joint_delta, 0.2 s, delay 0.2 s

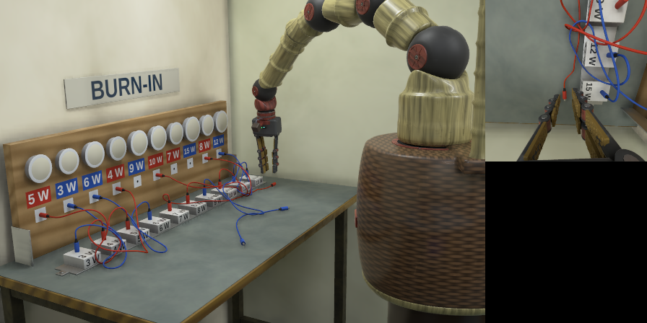R joints 52 57 24 49 -7 46 59, 487 -633 856, -3 -10 -99, 96 -28 -1, 26. Torso joints 326. Base. Camera 238 1284 1309, 17 -96 -22, -98 -17 -3

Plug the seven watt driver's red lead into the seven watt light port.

R508522501489509484494500 B500500500
